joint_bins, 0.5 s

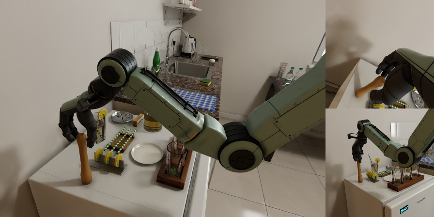R joints -9 30 95 -11 -89 16, 736 84 179, 0 0 -100, 98 -17 0, 46, tips 20 23 149, 30 89 150, 8 89 150, -13 49 79. Torso joints 714. Camera 407 459 527, 22 -87 -45, -95 -29 9

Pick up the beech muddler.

128 127 128 128 129 128 98 128 130 128 128 127 128 128 126 128 128 128 128 128
